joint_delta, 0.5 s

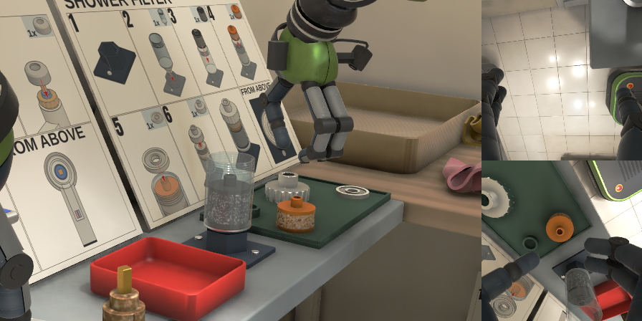R joints -33 10 80 -36 -72 -114, 519 -11 954, 0 0 -100, -89 46 0, 46, tips 0 -32 129, 12 31 130, -12 31 130. L joints 52 22 68 23 -115 32, 426 582 976, 14 10 -99, -15 -98 -12, 126, tips 0 75 145, 12 -74 147, -12 -74 147. Torso joints 834. Base. Camera 105 791 1179, 50 -83 -25, -84 -53 5

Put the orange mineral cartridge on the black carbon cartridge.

R506493479494528510501t500500500i500499500 B500500500
